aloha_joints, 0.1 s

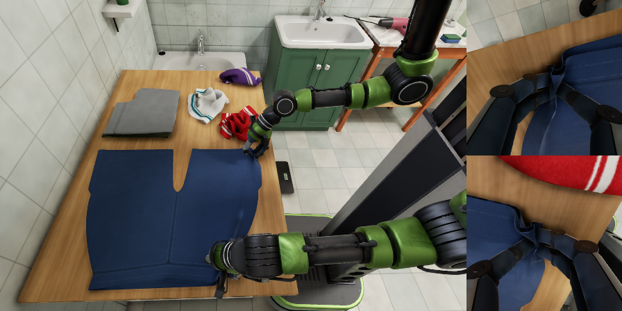R joints 1 -24 104 22 -45 145, 356 -197 857, 0 0 -100, -92 -39 0, 0, tips 0 -21 144, 12 -3 144, -12 -3 145. L joints 4 -10 94 19 -46 150, 453 220 857, 1 -1 -100, 96 -29 1, 2, tips 0 21 144, 12 2 144, -12 2 145. Torso joints 792. Base. Camera 454 382 1564, -1 -62 -78, -100 -2 3
[0.069, -0.183, 1.633, 0.332, -0.806, 2.626, 0.01, 0.000, 0.021, 0.144, 0.012, 0.002, 0.144, -0.012, 0.002, 0.145, 0.017, -0.424, 1.822, 0.379, -0.781, 2.539, 0.00, 0.000, -0.021, 0.144, 0.012, -0.003, 0.144, -0.012, -0.003, 0.145, 0.792, 0.000, 0.000, 0.000]

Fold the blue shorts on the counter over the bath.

[0.070, -0.187, 1.636, 0.326, -0.810, 2.630, 0.00, 0.000, 0.001, 0.136, 0.012, 0.015, 0.138, -0.012, 0.016, 0.137, 0.016, -0.428, 1.826, 0.373, -0.785, 2.545, 0.00, 0.000, -0.001, 0.136, 0.012, -0.014, 0.137, -0.012, -0.018, 0.137, 0.791, 0.000, 0.000, 0.000]
